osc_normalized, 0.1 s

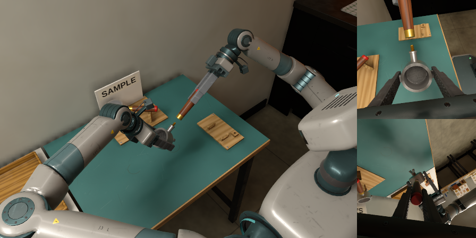R 562 -83 271, 0 82 -57, -75 37 54, 27. L 560 63 168, 0 -57 -82, -100 0 1, 82. Base. Camera -2 429 971, 54 -43 -72, -63 -77 -2

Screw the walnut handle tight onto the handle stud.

[-0.001, 0.006, -0.004, 0.007, 0.097, -0.068, 0.99, 0.000, 0.000, 0.000, 0.000, 0.000, 0.000, -0.12, 0.000, 0.000, 0.000]
